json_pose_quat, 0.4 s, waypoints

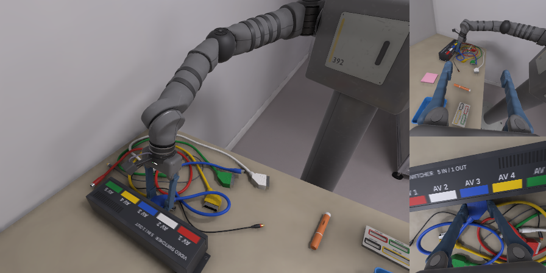R 732 -79 45, 21 8 -97, 42 -91 1, 46. L 302 318 332, 45 -84 -29, -86 -49 10, 124. Camera 827 320 579, -41 -67 -62, -85 53 -1
{"right": {"position": [0.732, -0.079, 0.045], "rotation": [0.018, -0.970, -0.216, -0.112], "gripper": 0.046}, "left": {"position": [0.302, 0.318, 0.332], "rotation": [0.334, 0.711, -0.376, 0.492], "gripper": 0.124}}

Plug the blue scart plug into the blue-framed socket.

{"right": {"position": [0.732, -0.080, 0.045], "gripper": 0.066}, "left": {"position": [0.301, 0.318, 0.332]}}
